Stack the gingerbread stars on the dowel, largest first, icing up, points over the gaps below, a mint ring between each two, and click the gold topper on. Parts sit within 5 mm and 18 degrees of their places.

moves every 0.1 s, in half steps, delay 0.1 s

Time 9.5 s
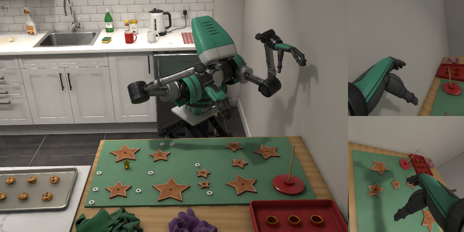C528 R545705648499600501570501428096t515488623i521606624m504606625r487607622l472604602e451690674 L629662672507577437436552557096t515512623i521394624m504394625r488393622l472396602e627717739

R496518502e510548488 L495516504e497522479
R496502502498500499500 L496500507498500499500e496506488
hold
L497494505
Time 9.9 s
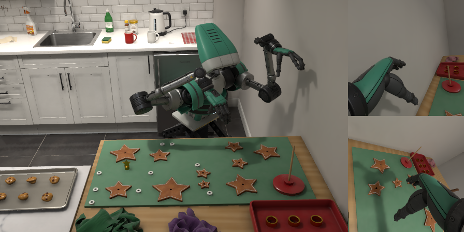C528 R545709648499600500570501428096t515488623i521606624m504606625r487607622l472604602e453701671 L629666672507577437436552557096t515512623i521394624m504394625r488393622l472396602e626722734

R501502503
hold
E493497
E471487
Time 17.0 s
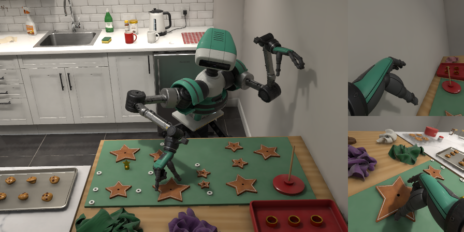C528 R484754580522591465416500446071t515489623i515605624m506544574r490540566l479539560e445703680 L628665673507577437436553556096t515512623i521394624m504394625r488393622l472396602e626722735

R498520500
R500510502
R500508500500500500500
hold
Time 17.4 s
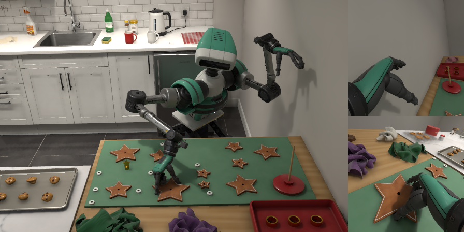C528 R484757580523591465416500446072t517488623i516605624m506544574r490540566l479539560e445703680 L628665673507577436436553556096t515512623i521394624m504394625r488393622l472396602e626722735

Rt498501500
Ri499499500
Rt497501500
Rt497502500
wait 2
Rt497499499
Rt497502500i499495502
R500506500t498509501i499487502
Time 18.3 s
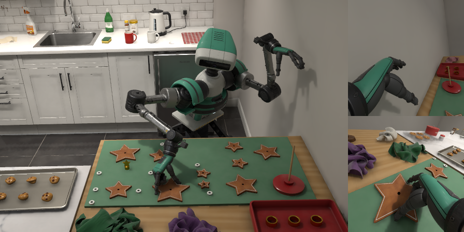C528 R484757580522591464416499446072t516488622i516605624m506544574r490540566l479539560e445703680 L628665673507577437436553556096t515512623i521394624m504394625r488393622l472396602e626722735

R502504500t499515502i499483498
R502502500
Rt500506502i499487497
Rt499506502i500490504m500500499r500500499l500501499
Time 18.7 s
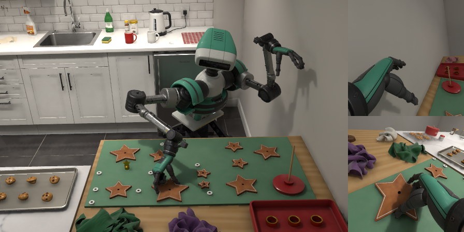C528 R483757580523591464416500446062t515493624i514596622m506544574r490540566l479539560e445703680 L628665673507577437436553556096t515512623i521394624m504394625r488393622l472396602e626722734

Rt499514503i501488505m500500497r500500497l500500497
Rt499520504i502483505
Rt500521503i502483502m500500497r500500497l501500497
Rt499520502i502481501m500500497r500500497l501501497
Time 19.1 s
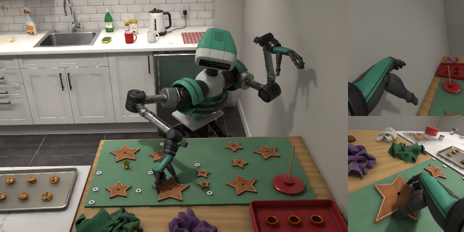C528 R483756580522591464416499446061t515493625i515594625m506544571r490540564l479539557e445703680 L628665674507577436436553556096t515512623i521394624m504394625r488393622l472396602e626722735

Rm500500497r500500497
Rm500500497r500500497l500500498
Rm500500497r500500497l500500498
R504500498
R506484497500498500500m500500497r500501498l500501498
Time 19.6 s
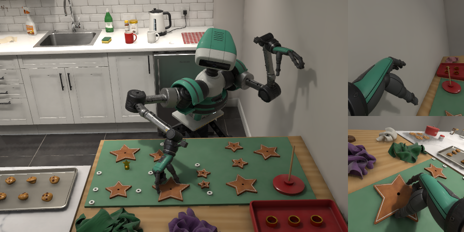C528 R483756580522591464416500446061t515493624i515594625m506544567r491540559l479540554e445703680 L628665673507577436436553556096t515512623i521394624m504394625r488393622l472396602e626722735

R525466493500492498500
R551450492500484498500
R581440491498476498500t502519502m500501498r499501499l500501499
R601438486498470498500
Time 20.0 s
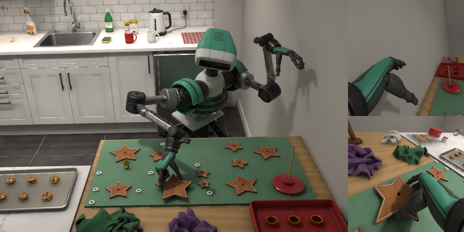C528 R489750579525591466419501441060t514494624i516594625m506544564r491541558l479540552e446704679 L628665673507577437436553556096t515512623i521394624m504394625r488393622l472396602e626722734

R611438483498468498500
R615438483498466498500r500501499
R615438483498466496500
R613438483500466496500
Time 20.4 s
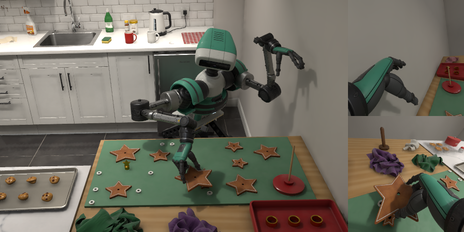C528 R512737576533590472435500424061t515494624i516594625m506545563r490542557l478541551e453711668 L628665673507577437436553556096t515512623i521394624m504394625r488393622l472396602e626722735

R613438483500466496500e585548432
R615438483498466496500e594534439
R617438482498466496500e600518446
R615440485498466496500
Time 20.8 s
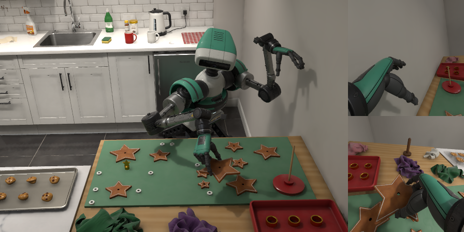C528 R536724573542589481456502410061t515494624i516594625m506545563r490542556l478541551e470722654 L628665673507577437436553556096t515512623i521394624m504394625r488393622l472396602e626722735

R615438485498466496500
R615438483498466498500
R617440482496466498500
R617442482496466496500
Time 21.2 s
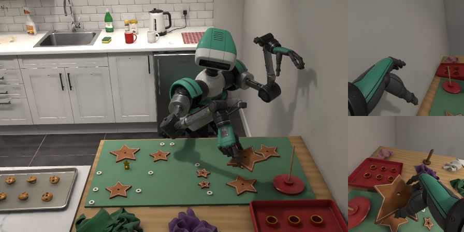C528 R561711570547588493480502402061t515494624i516594625m506545563r490542556l478541551e494720646 L628665673507577437436553556096t515512623i521394624m504394625r488393622l472396602e626722735

R613454483498468496500
R609472483498470496500
R585490486498478496500
R555500490498486496500
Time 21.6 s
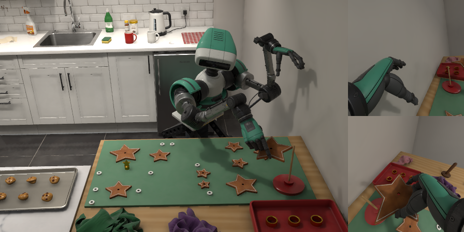C528 R585702567549587504505501400061t515494624i516594625m506545563r490542556l478541551e518707647 L628665673507577437436553556096t515512623i521394624m504394625r488393622l472396602e626722735

R525502493498494498500
hold
R500498498
hold
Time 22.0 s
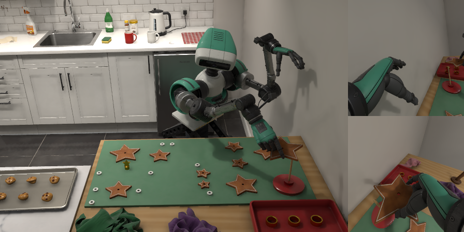C528 R593701566549587506512500401061t515494624i516594625m506545563r490542556l478541551e526702650 L628665673507577437436553556096t515512623i521394624m504394625r488393622l472396602e626722735

R500500500
hold
hold
hold
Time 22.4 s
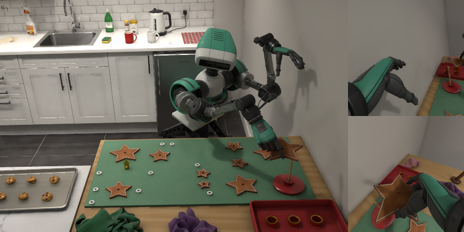C528 R593702566549587506512500401061t515494624i516594625m506545563r490542556l478541551e526702650 L628665673507577437436552556096t515512623i521394624m504394625r488393622l472396602e626722735

R500486500t502519502i500481500r500501499
R500478500500502500500
R502482502500504500500
R502498500500508500500
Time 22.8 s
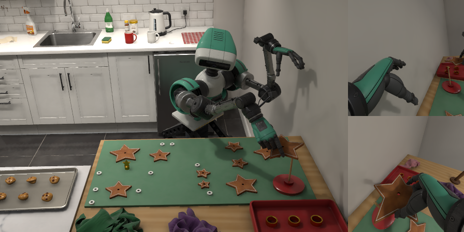C528 R593699566549587505511500401061t516493624i515593625m506545563r490543556l478541551e527699651 L628665673507577437436553556096t515512623i521394624m504394625r488393622l472396602e626722735

R507510493500512500500
R509516489500512500500
R509510493
hold
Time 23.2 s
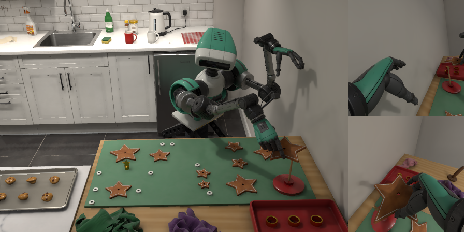C528 R595701564550587502504500400061t516493624i514593625m506545563r490543556l478541551e529699652 L628665673507577437436552556096t515512623i521394624m504394625r488393622l472396602e626722735

hold
Rt499519503
hold
hold
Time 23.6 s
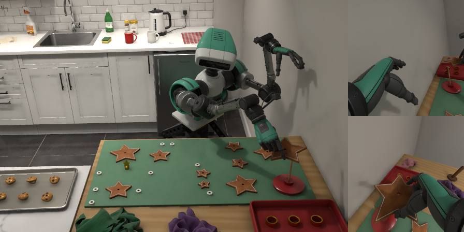C528 R595701564550587502504500400061t515493624i514593625m506545563r490543556l478541551e530699652 L628665673507577437436553556096t515512623i521394624m504394625r488393622l472396602e626722735

hold
R512498513
R525500527498502500500
R548500547496502502500
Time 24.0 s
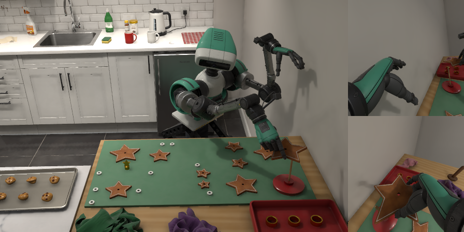C528 R597701566550587502503500400061t514493624i514593625m506545563r490543556l478541551e529700651 L628665673507577437436553556096t515512623i521394624m504394625r488393622l472396602e626722735

R561502561498500504500
R557500556498498504500e510510501
R539500538
R516500518
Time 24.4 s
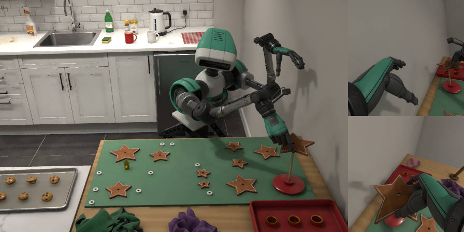C528 R608702576547588499503498400061t514493624i514593625m506545563r490543556l478541551e530706650 L628665673507577437436552556096t515512623i521394624m504394625r488393622l472396602e626722735

R505502507
R498506500
R498510500
R500514500
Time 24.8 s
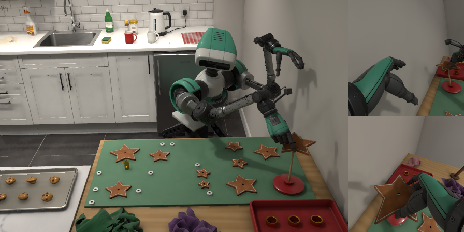C528 R609703578547588500503498400061t514493624i514593625m506545563r490543556l478541551e530706650 L628665673507577437436552556096t515512623i521394624m504394625r488393622l472396602e626722735

R500514500
R500514500
R500514502
hold
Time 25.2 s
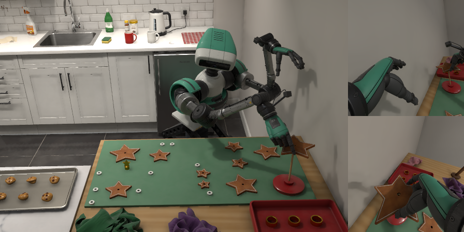C528 R609706578547588500503498400061t514493624i514593625m506545563r490543556l478541551e529709649 L628665673507577437436553556096t515512623i521394624m504394625r488393622l472396602e626722735

hold
hold
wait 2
R500510500
R500526500
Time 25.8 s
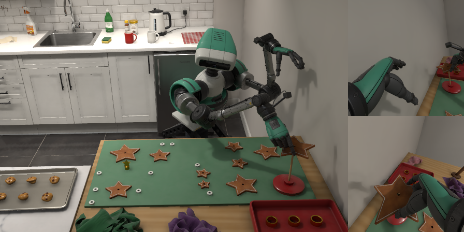C528 R609707578547588500503498400061t514493624i514593625m506545563r490543556l478541551e529710649 L628665673507577437436552556096t515512623i521394624m504394625r488393622l472396602e626722735

R500548500
R500562500
R500570500
R500572502
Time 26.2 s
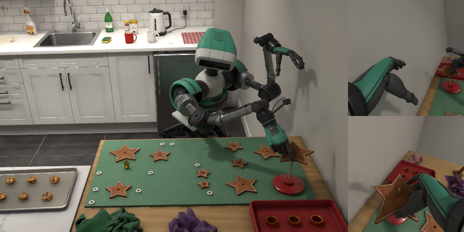C528 R609716577547588500503498400061t514493624i514593625m506545563r490543556l478541551e526716648 L628665673507577437436552556096t515512623i521394624m504394625r488393622l472396602e626722735

R498574502
R500574500
R500574500e480532498
R500572500
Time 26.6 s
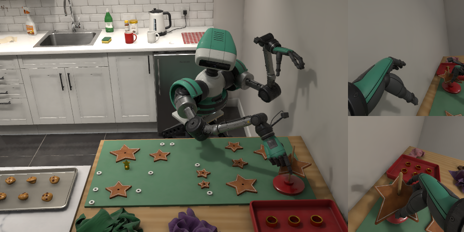C528 R609732578547588500503498400061t514493624i514593625m506545563r490543556l478541551e521726647 L628665673507577437436552556096t515512623i521394624m504394625r488393622l472396602e626722735

R498566500
R500558502
R500540502
R498522500t501518502i502481501
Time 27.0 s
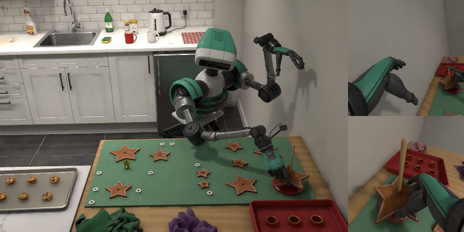C528 R609746578547588500503498400061t514493624i514593625m506545563r490543556l478541551e517733647 L628665673507577437436552556096t515512623i521394624m504394625r488393622l472396602e626722735

R498508500
R500506500500500502500
hold
hold
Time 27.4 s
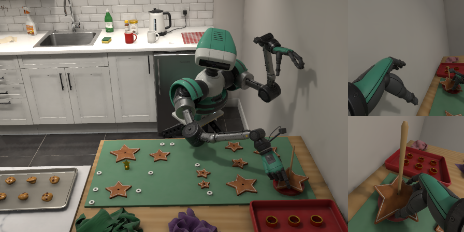C528 R609749578547588500503498400061t515493624i516593625m506545563r490543556l478541551e517734647 L628665673507577437436553556096t515512623i521394624m504394625r488393622l472396602e626722735

R500502500t500509502i500490501
Rt500501500i500501500
Rt500499500
Rt500499500i500501500
Rt500499500i500502500
R500496500t500498500i500502500
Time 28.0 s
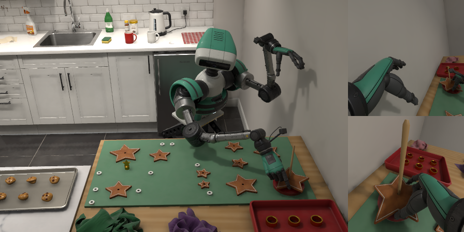C528 R609749578547588500503498400065t515490624i516596625m506545563r490543556l478541551e517734647 L628665673507577437436552556096t515512623i521394624m504394625r488393622l472396602e626722735

R496482500t500496499i500508499m500499504r500498504l500500502
R488466501500502500500t500498499m500498507l500499503
R460454501500508500500m500498507r500498507l501498506
R430448500500514500500t500503501i499493501m500500508r500499507l501498507
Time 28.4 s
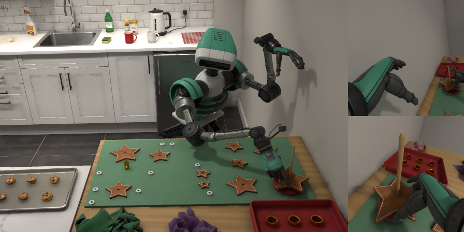C528 R607745578547588499502498400071t515488623i516604624m506543568r490541559l478541554e517733647 L628665673507577437436552556096t515512623i521394624m504394625r488393622l472396602e626722735

R399454496500520500500t500508502i499487501
R378466494502524500500t500513502i500485496e409490498
R368476493502524500500t500514500i500488491
R366482493502524502500t500511496i501489484
